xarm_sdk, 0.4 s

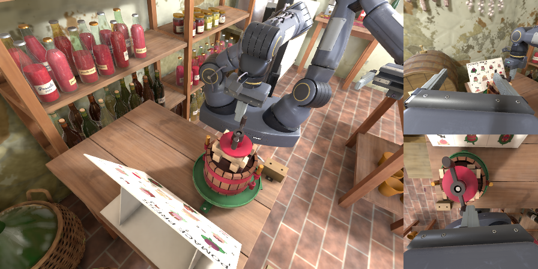R 366 -35 1045, 0 -1 -100, -18 -98 1, 0. L 331 279 1200, 82 -57 -7, -57 -81 -14, 110. Base. Camera 850 -16 1439, -67 -18 -72, -33 94 7
right.set_servo_cartesian([366.2, -34.8, 1045.3, 179.3, -0.1, -10.4])
right.set_gripper_position(0)
left.set_servo_cartesian([331.1, 278.8, 1200.1, -116.2, -80.9, -98.8])
left.set_gripper_position(850)
base.move(0.0, 0.0, 0.0)

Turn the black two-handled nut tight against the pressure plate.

right.set_servo_cartesian([365.2, -19.7, 1044.9, 179.3, 0.0, -10.4])
left.set_servo_cartesian([330.8, 279.0, 1200.1, -116.0, -80.9, -99.0])
